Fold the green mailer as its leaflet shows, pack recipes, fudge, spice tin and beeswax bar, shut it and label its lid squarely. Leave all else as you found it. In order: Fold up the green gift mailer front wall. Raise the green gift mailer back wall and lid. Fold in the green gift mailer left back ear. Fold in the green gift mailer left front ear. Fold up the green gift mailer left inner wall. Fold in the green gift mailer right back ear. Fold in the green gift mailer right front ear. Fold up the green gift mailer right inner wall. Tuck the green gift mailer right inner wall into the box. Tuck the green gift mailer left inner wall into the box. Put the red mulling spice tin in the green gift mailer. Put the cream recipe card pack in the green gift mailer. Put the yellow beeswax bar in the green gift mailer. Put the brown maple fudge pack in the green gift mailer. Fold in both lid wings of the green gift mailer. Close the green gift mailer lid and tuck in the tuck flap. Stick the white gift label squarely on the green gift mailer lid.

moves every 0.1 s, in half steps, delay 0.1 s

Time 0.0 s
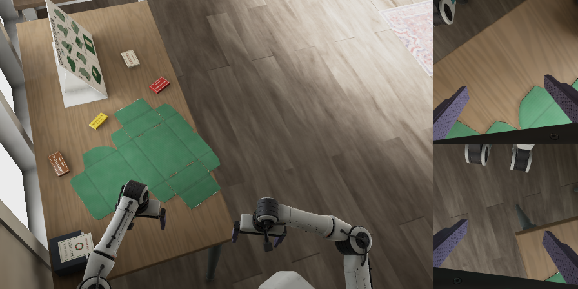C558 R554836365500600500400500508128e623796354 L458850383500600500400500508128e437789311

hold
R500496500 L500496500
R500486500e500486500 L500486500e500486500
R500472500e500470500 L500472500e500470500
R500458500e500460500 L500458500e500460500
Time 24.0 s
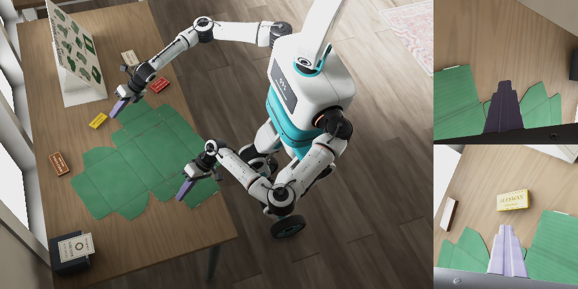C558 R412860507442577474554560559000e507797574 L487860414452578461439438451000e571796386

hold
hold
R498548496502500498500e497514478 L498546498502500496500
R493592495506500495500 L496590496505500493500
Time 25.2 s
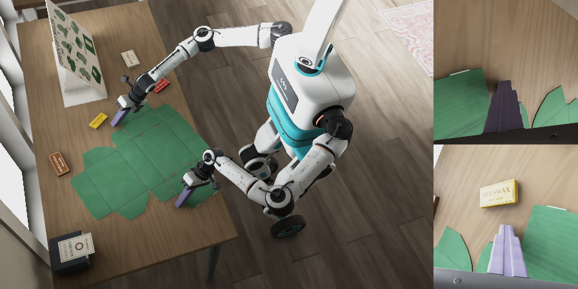C558 R412875505443578476555559560000e507803567 L486875413453580462438439450000e571803388

R528510499 L516510514
R542506497 L522508520
R548502494502500496500 L526504519504502496500
R558502499500506496500 L525504503502508498500
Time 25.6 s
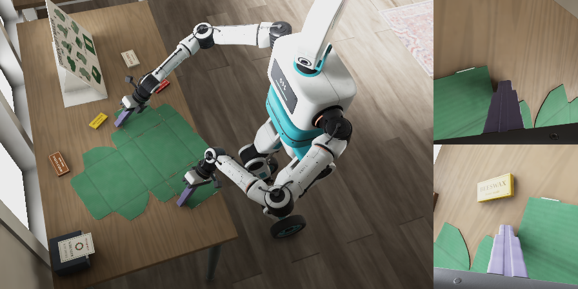C558 R417874505442578477555559560000e507802571 L488875415453580463438440450000e571803388

R571502504500514496500 L522504485502512498500
R579504507500516498500 L523504473502516498500
R581504507500516498500e508494531 L521504469500516498500
R580504509502518496500 L518504468498516498500
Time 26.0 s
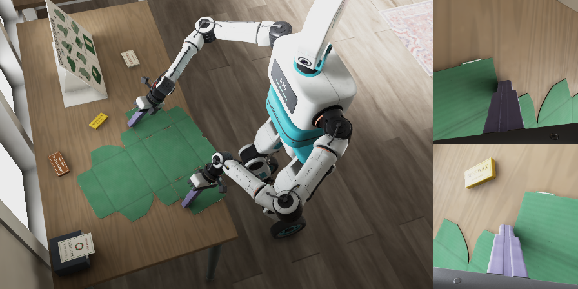C558 R432874506440578482560559554000e509802580 L493875413449580469433440456000e577802383

R579504507502518496500 L519504470498516498500
R580504509500518498500 L518504468500516498500
R580506509500518498500 L518504468500516498500
R580506509502518498500 L519504470500516498500
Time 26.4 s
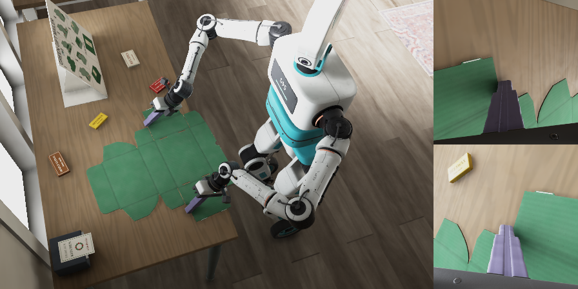C558 R448874508438578490567559545000e511802584 L496875407446580475428440465000e586800377

R578506509502516496500 L521504473500516498500
R563506509502510496500 L526504485500510498500
R546506511 L530504497498504498500
R525506509 L521504504
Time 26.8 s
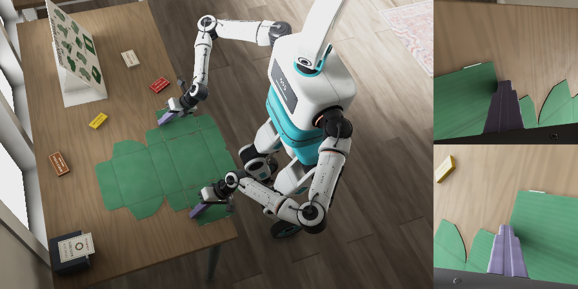C558 R463874510438578496571559538000e512804585 L501875403444580480425440472000e594798372

hold
hold
hold
R504506504
R509506507
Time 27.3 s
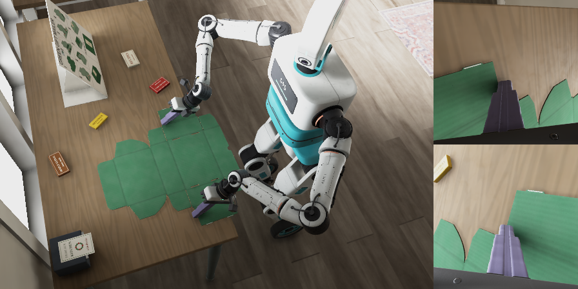C558 R465874510438578496571558538000e512805586 L503875403444580480424440473000e596798372

R516508512
R520506516
R516506512
hold
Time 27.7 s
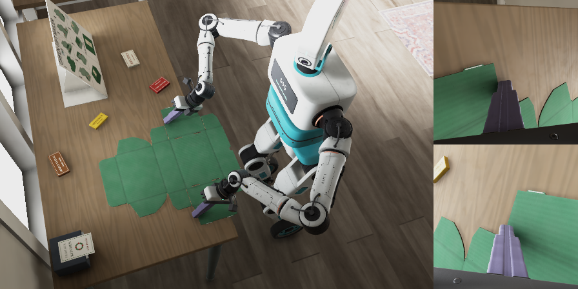C558 R468874512438578495571559538000e513805588 L503875403444580480424440473000e596798372

hold
R499474492505490493514e494476501 L503468508502500496514
R497448478511478491523e488456497 L508438521503500494517
R494454462515464488500 L534446548503500492500
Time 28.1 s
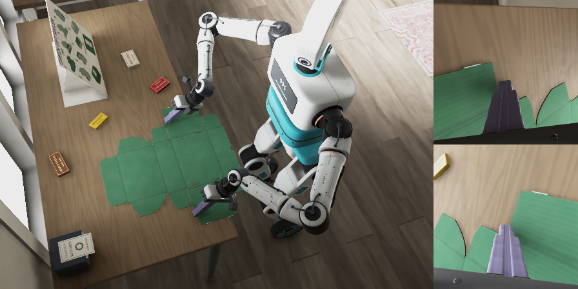C558 R468870511440580494571556543000e513803589 L503871405445581481424442473000e596797372

R494484452518452484534 L565478573504500485530e488484501
R492498447520446482500 L576492586506500483500e479490506
R494502446520444482516 L579494590506500483526e469494512
R496504446520442482500 L581496589506500483500
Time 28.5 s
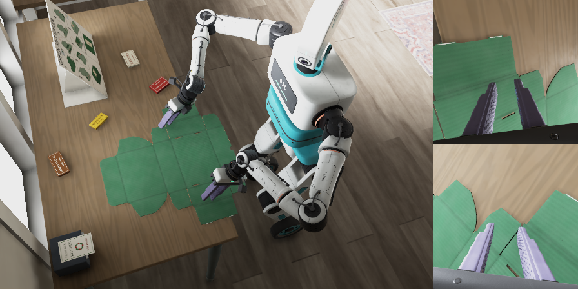C558 R467867501454588487555540573050e509796584 L517865420453587484418451471040e594793372

R496504448520442482517 L579496592504500483512
R494502448520442482500 L572500596505500487500
R494502448520442482516 L560504600503500492508
R496502450520440482500 L546508605
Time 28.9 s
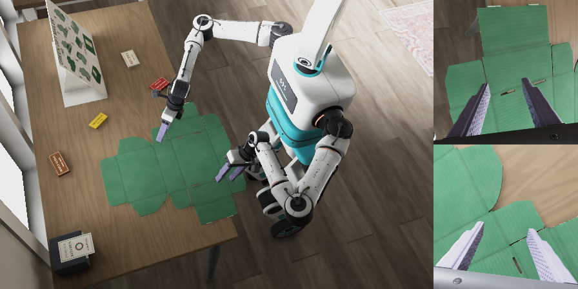C558 R466868490473595486523520595083e506793572 L533865440462592487414460469063e584794377

R496502452520442484516 L533510609500500500508
R494504452520446484500 L526516602498500504500
R496508452518452486504 L520526586497500508500e430536593
R507524439513462490500 L508542551495500513500
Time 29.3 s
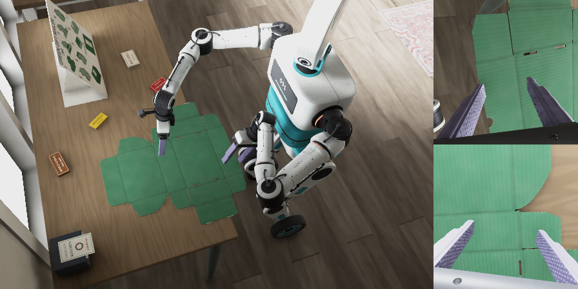C558 R465868479492599494483505598110e505793553 L540868463461591486414458470071e564801395

R514542430509474493500 L498550516496502517500
R512548450506486497500 L498536500497502512500
R504542481
R496524500
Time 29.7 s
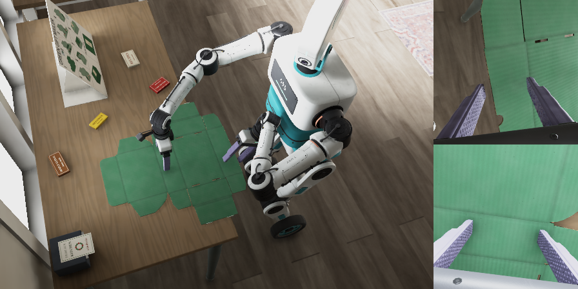C558 R468876467498600499467500594110e510797530 L540876467452586483419449472071e559808405

R496522502
hold
hold
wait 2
L496502498
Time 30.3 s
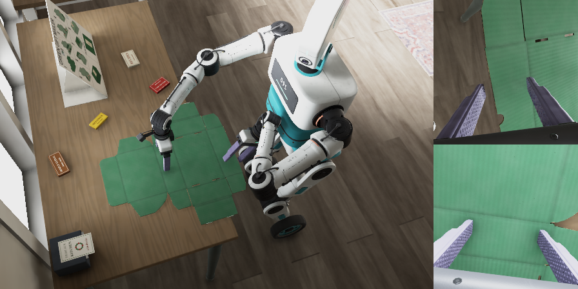C558 R468876467497600499467500594110e511797530 L540876467452586483419449472071e559808405

hold
L496502498
hold
hold
hold
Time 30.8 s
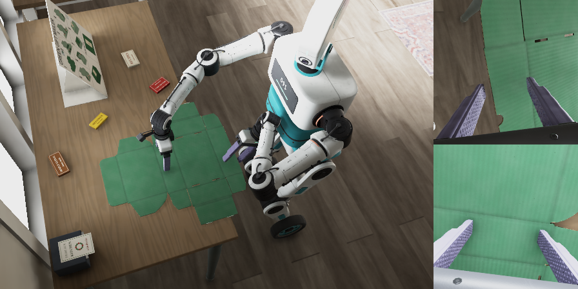C558 R468876467497600499467500594110e511797530 L540876467452586483419449472071e559808404

L483492496
L471482493
L477468493
L485452496500498500487
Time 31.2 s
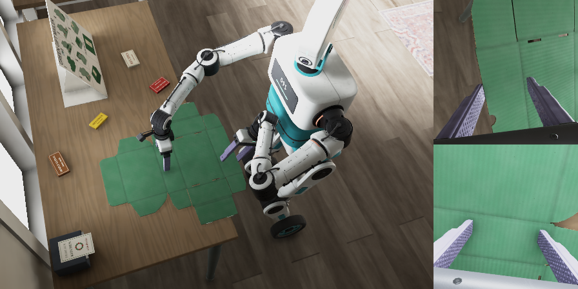C558 R468876467497600499467500594110e511797530 L537873466453587484418450472071e559806403

L481434494502500502500
L477424493502504504479
L466416486507510505500
L453412479511516507470
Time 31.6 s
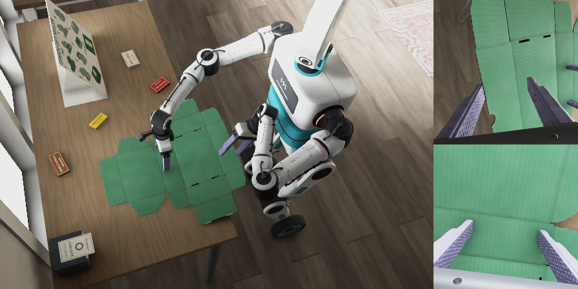C558 R467876467497600499467500594110e511797530 L535859465453587486417451473071e559799400

L436412473517518508500
L424416469521516508460
L411426464527512507460e581470430
L405436465531506505460
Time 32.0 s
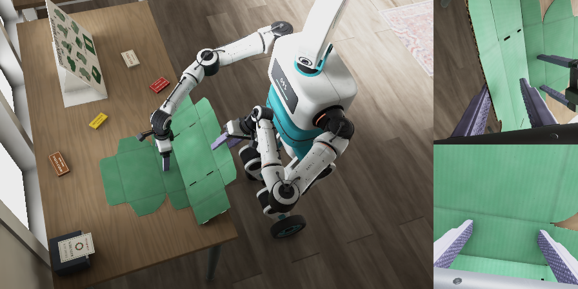C558 R467876467496600499468500595110e511797530 L522840460449586504416451476037e571789386

L418454467529502487470
L439472477525500471500
L464488486516498478500
hold
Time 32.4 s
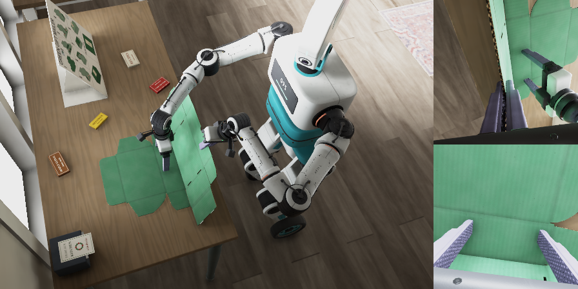C558 R467876467496600499468500595110e510797530 L507831455460589521410467470003e578785380

L495504494
hold
hold
R500522504 L525528509513498474500
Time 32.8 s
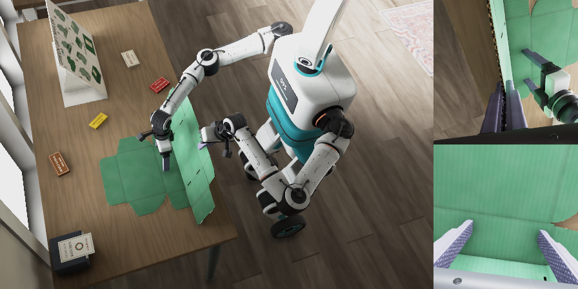C558 R467876467496600499468500595110e511797530 L507831454461590521410468469003e577785381

R499514506500498500485 L555552524520498449500
R496472519e485476528 L562580527525498439500
R492426535500502498477e477450547 L555598526525496439500
R488408554498518500500 L544608519523498439500
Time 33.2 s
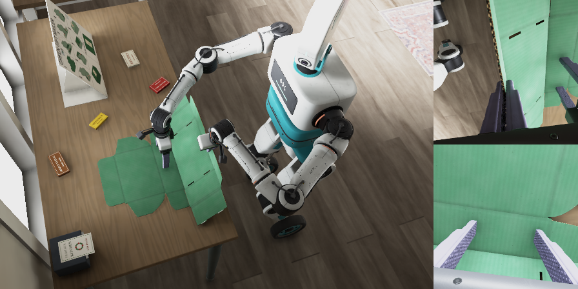C558 R467871469497600499468500595088e509796532 L516842458493594533406505467003e574789383

R494426567498534498495 L534608512523500439500
R497450577500544498500 L515594506521498441500
R499466581502550496495 L502574502518498446500
R501474574502548496500 L496550498515500454500
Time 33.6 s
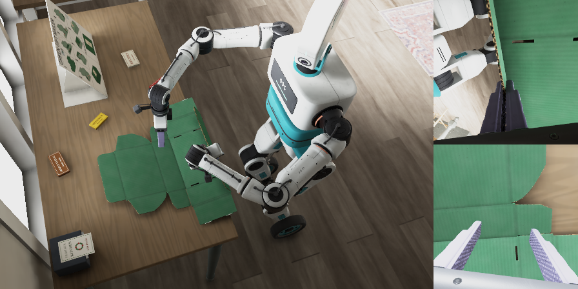C558 R466857484497600499493501600077e505787548 L522863461533581548418550471003e568803391

R499480563500542498500 L494528497512498464500
R500482552500536498500 L492516497510498469500
R500482552502536498495 L494512497511500471500
R502480566502544498500e507482558 L496508498506500483500
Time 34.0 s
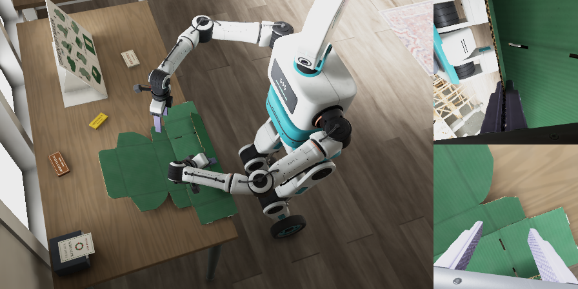C558 R466852497498600499524501597072e504785562 L521868460554564555436573477003e558810407

R505480580500556498497 L498504500502500496500
R515494577500562496500
R524514566500562496497
R532536553502560498500
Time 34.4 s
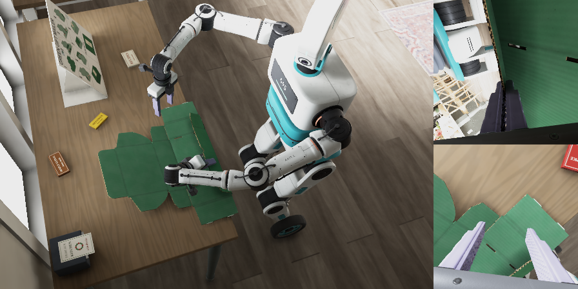C558 R468850513499600499562501579066e506783576 L520869460556561556439576478003e555811413

R539550542502560498500
R542562533500558498500
R540566530500552500500e517522538
R527578521500536500500e510526521
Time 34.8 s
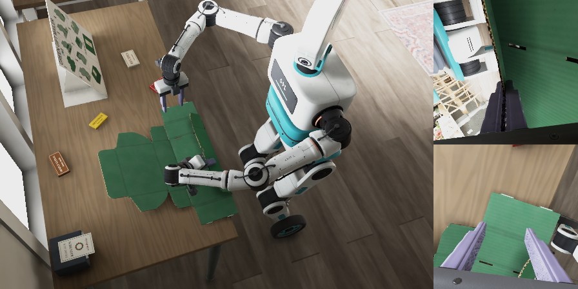C558 R476861522499600500589501545066e510787588 L520869460556561556439576478003e555811413

R513584509500518500497e502526502 L502502500
R504566504502506498497e499526494 L504504500497500512500
R500534500500502500497e500516496 L508502501493500525500
R500520500 L512500503490500531500e541484423
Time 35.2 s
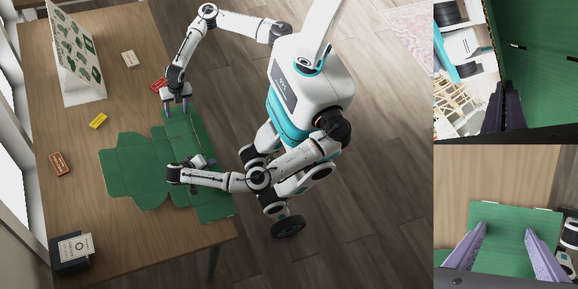C558 R479876524500600500594500533066e511793590 L520870460552566554434571476003e557811410

R500520500 L515500504488500534500e544480428
R500522500 L517504504486502540500e550484432
R500520500500500500500 L519508504485502546500e555486435
L519510504484502550500e557482439
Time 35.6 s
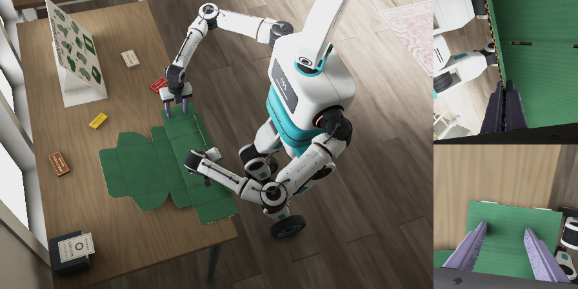C558 R479876524500600500594500533063e511793590 L523868461528584546416544469003e567806393

L521514504482502552500
L519514504482502552500
L518514502482502552500
L518512502482504552500
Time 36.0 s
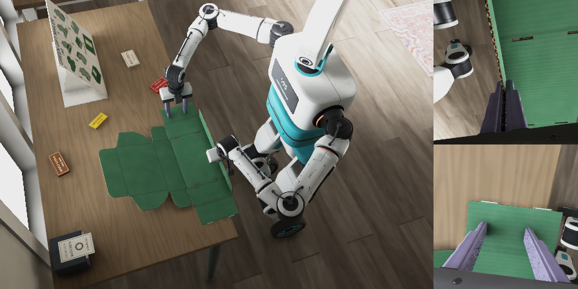C558 R479876524500600500594500533063e511793589 L527867463488594532406500465003e578801382

L514506500485504546500
L508504499493504523500
L502504498
hold
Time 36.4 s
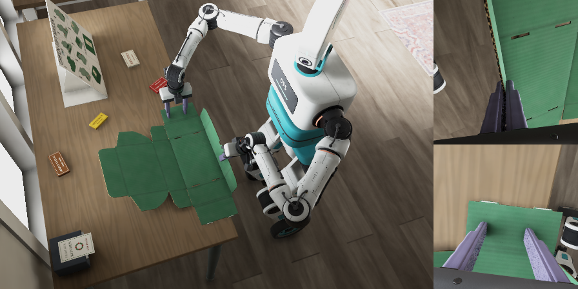C558 R479876524500600500595500533063e511793590 L529867463462590523410471467003e584803379

L500504498500502498500
hold
hold
L500504498500502498527
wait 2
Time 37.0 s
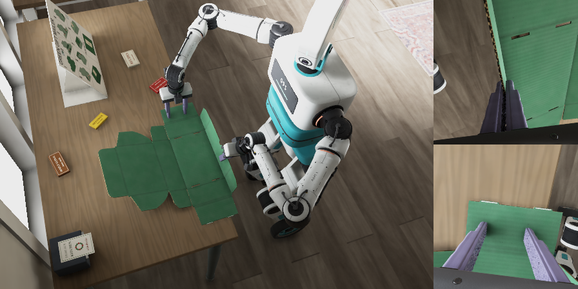C558 R479876524500600500595500533063e511793590 L529867463463590523410471467003e584803379

hold
hold
L496502498
L501488494
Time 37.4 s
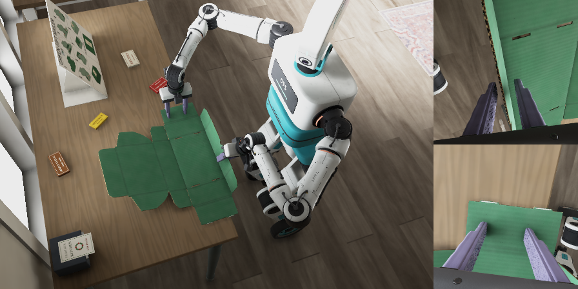C558 R479876524500600500595500533063e511793590 L530868463463590524410472468030e584803379

L520444482
L526412467504496500504
L502420451516486498500
L469442437528474497509
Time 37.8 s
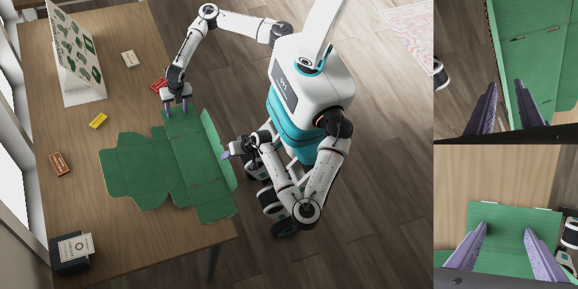C558 R479876524500600500595500533063e511793590 L533855458463589525411472465030e589797375

L441458424538464496500
L424468418544460495506
L420472415546458497500
L418474415546458499506e543498493
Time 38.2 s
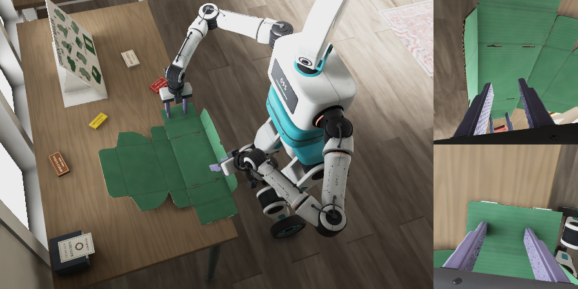C558 R479876524500600500595500533063e511793590 L521846442457581539423490437044e607794369

L416478417546458499500
L414486421546456497500
L414502433546456497500
L413516444546458499505
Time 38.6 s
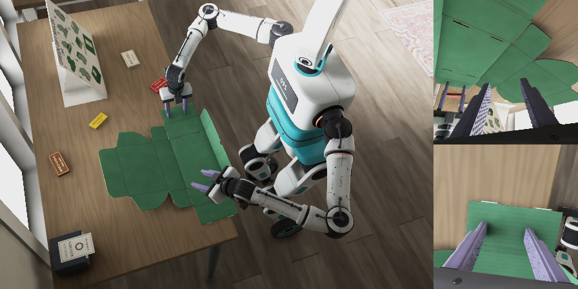C558 R479876524500600500595500533063e511793590 L503841424444566549448518417050e612795368

L412530450546458499500
L410538456546458497500e465540514
L409542458544458497500e460544519
L409544458544458497505e457552525
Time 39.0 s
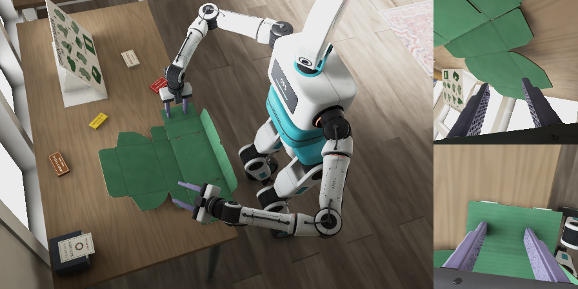C558 R479876524500600500595500533063e511793590 L484847413429550550475548416055e607803370

L409544458546458499500e456558533
L421538463540462499500e458556535
L455524479522478497500e476530521
L486510498506492499500e491508505
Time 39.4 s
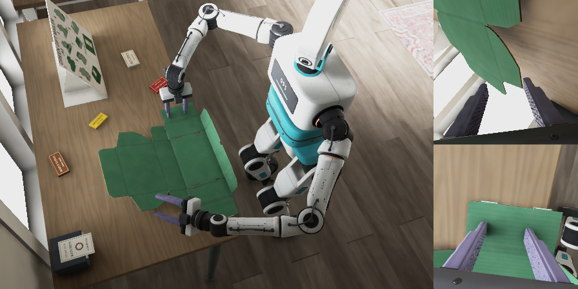C558 R479876524500600500595500533063e511793590 L467856404417537542498572431060e597815377

L496502504
L498502504500500500500
hold
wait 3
L498504502
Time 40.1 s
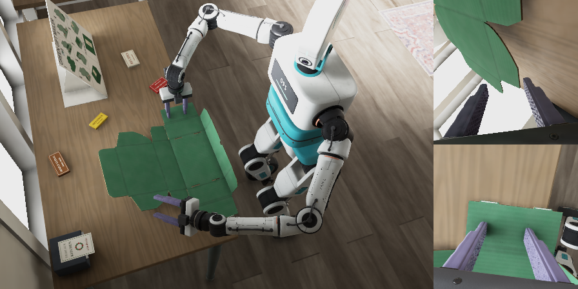C558 R479876524500600500595500533063e511793590 L466856404416536541499573432060e596816377

hold
L498504502
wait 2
L462522517500500496500
L429538532501498494500
L426534537500500498500
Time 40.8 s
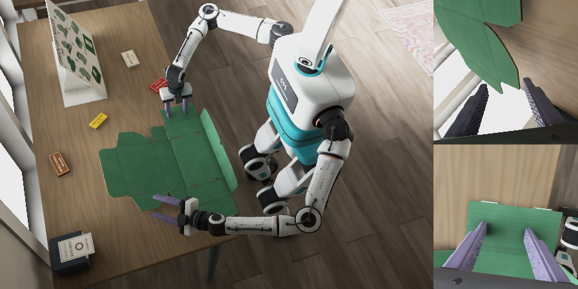C558 R479876524500600500595500533063e511793590 L464857406416537541499573432060e593817379

L447512530497502506497
L491462529493508527497
L531416529489514548500
L558402532484518556500
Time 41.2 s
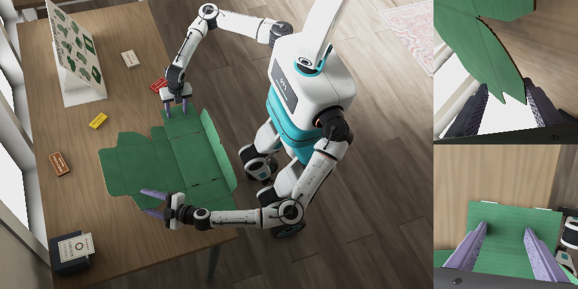C558 R479876524500600500595500533063e511793590 L454858413415532542492571430060e585822387

L566412533483520558500e572560510
L575428536480526555496
L581440539476530551492
L587454542473534549500
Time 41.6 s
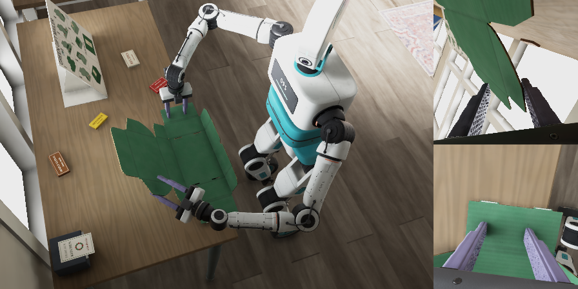C558 R479876524500600500595500533063e511793590 L468839420415504553456551426053e600833387

L592468544469536546495
L591486542465534542500e530506499
L591498540462532541494e529498491
L587510536460530539500e531496490
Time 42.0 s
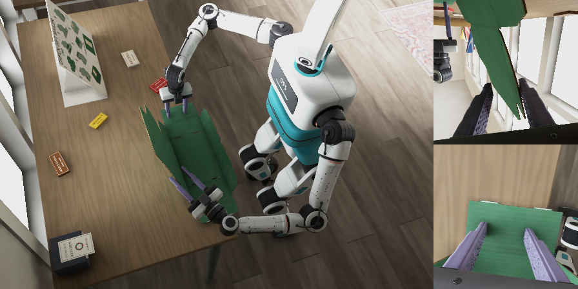C558 R479876524500600500595500533063e511793590 L487832428431493572427514433045e608838388

L582520533456526537493e533494488
L572528532452520536500e537490486
L564536527452514534492e543488485
L557542524452510534500
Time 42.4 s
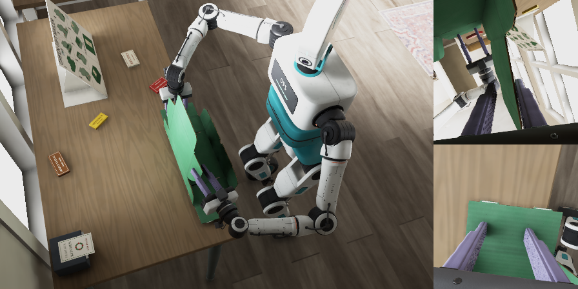C558 R479876524500600500595500533063e511793590 L506836435447502585419472449032e616836386

L553548520450506534496
L546554519450504536500
L542560515450500538495
L538562514452496538500e567488502
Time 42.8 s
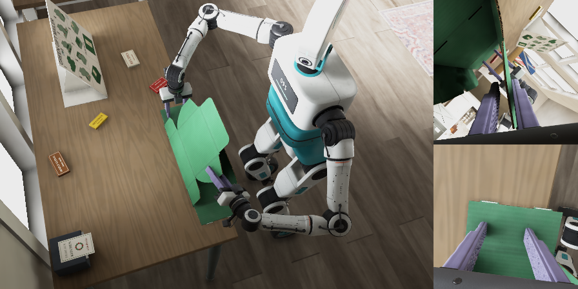C558 R479876524500600500595500533063e511793590 L518845439448520583429436471021e628834384

L532554512458496533504
L502514502491500505500
L475472493525502475508
L460452486540504461500
